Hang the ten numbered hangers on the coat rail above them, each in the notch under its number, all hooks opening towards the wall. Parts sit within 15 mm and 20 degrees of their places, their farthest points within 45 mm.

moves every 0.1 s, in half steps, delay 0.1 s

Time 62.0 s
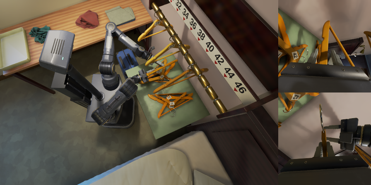C572 R523751380590494542459456580014e475688315 L542753392586530458509412454050e430719462

L491494507
L476484523
L465480529
L464484523502500500500
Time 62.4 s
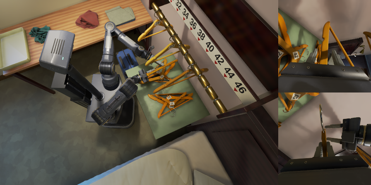C572 R523751380590494542459456580013e475688315 L540752394586530458509411454050e427716462

R499496494504500501500 L472496510506498503500
R502494486512502504500 L476508501508498503500
R503488478521504509500 L478514497508498501500
R504486470526506514500 L480516497506498501500
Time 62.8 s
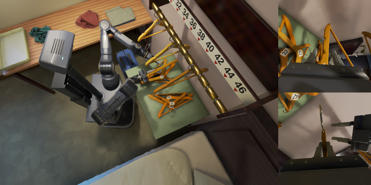C572 R523751379591493542460452578013e475688314 L534751397585533460511413452050e420710460

R505482464532506515500 L482514495506498501500
R506482460534508515500e518496458 L482514495508498501500
R506482460534508517500 L482512497508498503500
R505482462534508517500 L482512497506498503500
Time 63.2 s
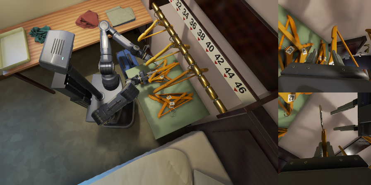C572 R524748372593495536470433568013e478687307 L530755397586535463512416448050e418712461

R503480462536508517500 L482512495508500501500
R503482464534508515500 L484510496508500501500
R501480464534506515500 L486508496508498501500
R499482464534506515500 L489508494506498501500
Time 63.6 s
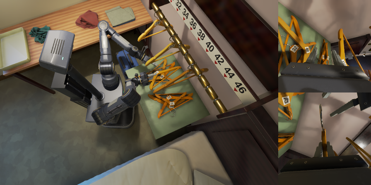C572 R526745365595499530483415550013e480685298 L527757396586538465514418444050e416712460

R497480465534508517500 L491508495508498501500e505486497
R497480467534508517500 L491506495508500503500e505482495
R495480467534508517500 L491506495508500503500e505488497
R495480465534506517500 L491508495508498501500e504496499
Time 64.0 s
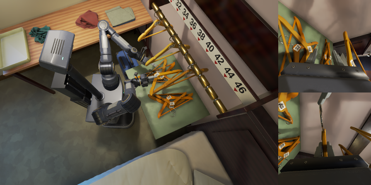C572 R526741358597504526496404529013e480683289 L525759396585541468515422440050e417710460

R493478467534506515500 L489510492510498501500e508492497
R491478466534508515500 L488510488514498502500e515488496
R490476468534508517500 L488512486518498505500e523484495
R488478468534508517500 L488516484521496505500e536478491
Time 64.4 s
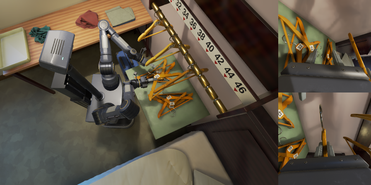C572 R525737351597510522509401504013e478680280 L524761394585544472517426435050e418709459

R488476468534506517500 L488516482525496506500
R488478470534506517500 L489516480528498504500
R488476470534508515500 L489514480526498504500
R488476472532508515500 L491514480525496506500
